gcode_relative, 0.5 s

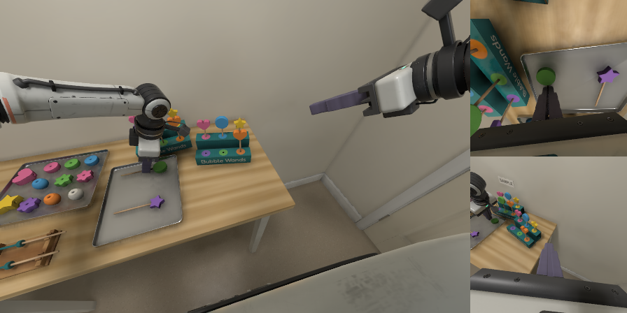R 428 -293 239, 71 28 -65, 37 -93 0, 0. L 540 182 24, 9 41 -91, -99 -5 -12, 3. Base. Camera 146 -20 445, 65 -17 -74, -25 -97 0

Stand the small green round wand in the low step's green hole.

T1 G91 G1 X0.0 Y0.0 Z0.0 A0.0 B0.0 C0.0 S0.4
T2 G91 G1 X-2.4 Y-11.1 Z46.6 A-2.6 B-5.4 C3.4 S0.1
